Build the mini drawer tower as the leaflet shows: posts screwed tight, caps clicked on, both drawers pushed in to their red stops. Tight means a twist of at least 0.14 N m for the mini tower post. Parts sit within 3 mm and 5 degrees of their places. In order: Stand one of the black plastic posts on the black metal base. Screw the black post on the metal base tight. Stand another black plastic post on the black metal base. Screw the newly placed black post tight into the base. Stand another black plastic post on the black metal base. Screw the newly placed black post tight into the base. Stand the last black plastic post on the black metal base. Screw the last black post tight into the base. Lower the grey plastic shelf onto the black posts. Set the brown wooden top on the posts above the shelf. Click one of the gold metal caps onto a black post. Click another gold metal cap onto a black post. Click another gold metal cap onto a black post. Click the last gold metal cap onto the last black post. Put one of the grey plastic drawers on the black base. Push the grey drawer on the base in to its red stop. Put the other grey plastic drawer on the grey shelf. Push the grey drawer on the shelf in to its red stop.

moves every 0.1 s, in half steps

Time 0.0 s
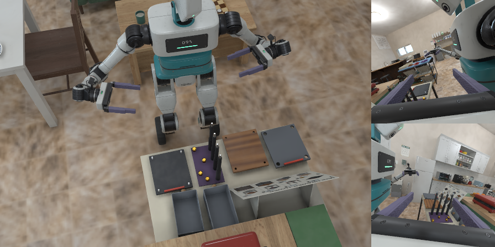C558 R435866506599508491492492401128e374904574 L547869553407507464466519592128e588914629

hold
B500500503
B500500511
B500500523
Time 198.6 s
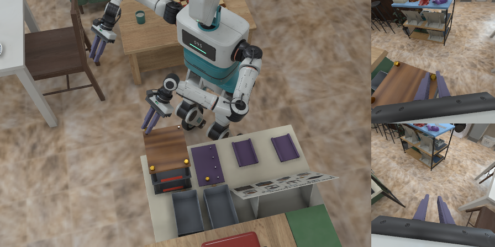C558 R374873573455577455429500571028e411848673 L443879471452578459436501577019e544849478

L493520498
hold
hold
L500502497
L500506497
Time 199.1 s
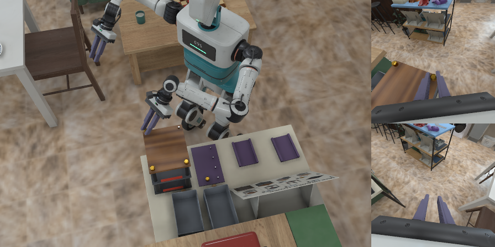C558 R374873573455577455429500571028e411849673 L443881471451577459436500577019e544850478

L500508500
L500510500
L500510500
L500510500
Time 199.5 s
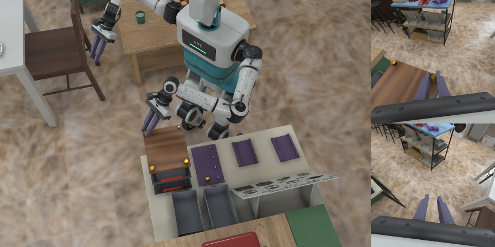C558 R374873573455577455429500571028e411849673 L443883471452577459436500577019e545851478

L500510500
L500510500
L500512500
L500512500
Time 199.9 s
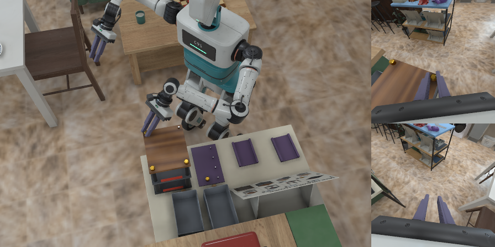C558 R374873573455577455429500571028e411849673 L443885471451577459436500577019e545852478

L500514500
L500520500
L500524500
R499502499 L503528500
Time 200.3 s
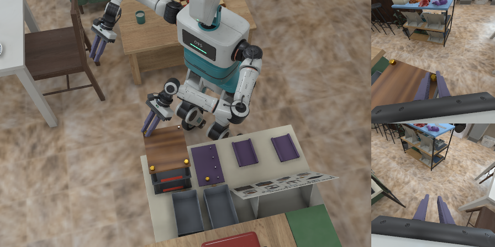C558 R374873573454577455429500571028e411848673 L443885471450576458436500577020e545853478

L501532499
L500532500
L500534500
L499502499501500499500
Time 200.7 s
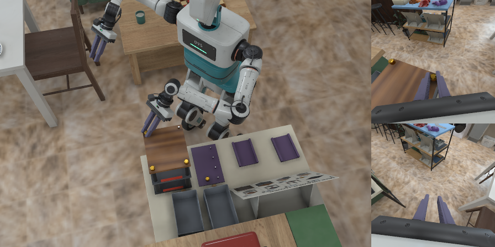C558 R374873573454577454429500571028e411849674 L443886471450576458436500577019e546854477

L500502497503500497500
L499502499
hold
hold
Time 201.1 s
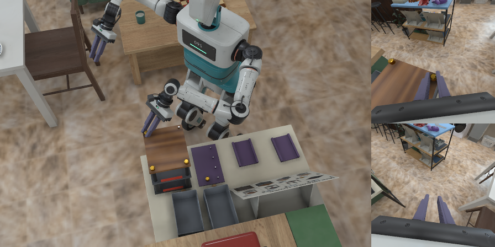C558 R374873573455577455429500571028e411849673 L443886471450577459436500577019e546854477

hold
L500502500501500499514
hold
hold
hold
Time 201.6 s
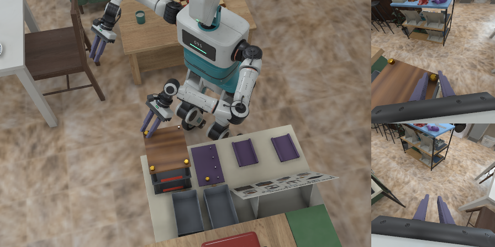C558 R374873573455577455429500571028e411849673 L443886471451577459436500577033e545853477

L503502500
L507486505500500497500
L514468509
L525458510
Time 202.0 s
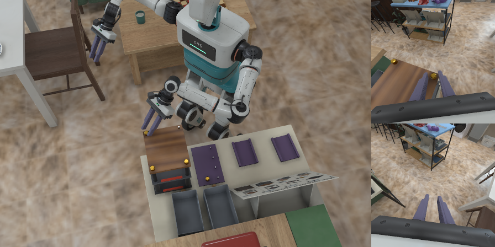C558 R374873573455577455429500571028e411849673 L445882473452578459436500577033e546851477

L538464506
L548476497
L554490492
L560496489
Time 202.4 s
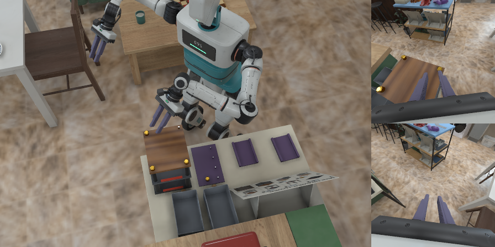C558 R374873573455577455429500571028e411849673 L454877472451577459436500577033e554850476

L566498489
L566500487
L564500488
L577502484
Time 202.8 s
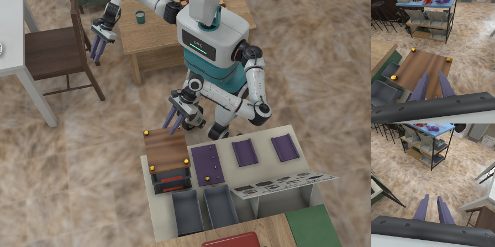C558 R374873573455577455429500571028e411849674 L471877469451577459436500577033e568851474

L597506480
L610520476
L610532473
L592546474
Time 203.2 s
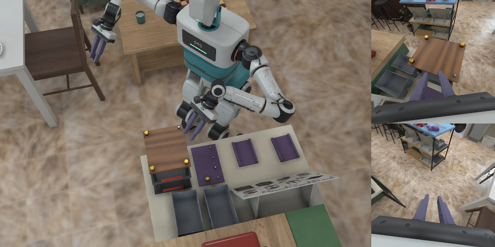C558 R374873573455577454429500571028e411849674 L494882464451577459436500577033e594854479

L571554477
L551556479
L536554481
L526554482
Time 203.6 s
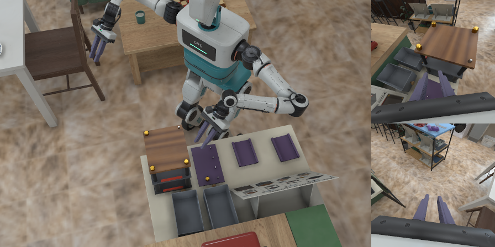C558 R374873573455577455429500571028e411849674 L505894459451577460436500577033e610855487

L524556481
L527564479
L528572477
L525568477
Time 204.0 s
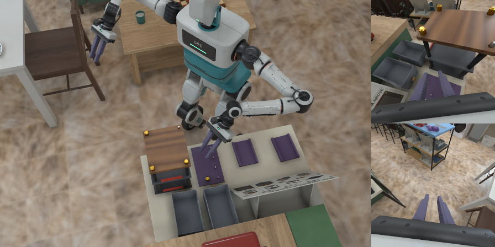C558 R374873573455577455429500571028e411849673 L510909455452578460436500577033e617856492

L521560481
L518556484
L518554484
L518554484
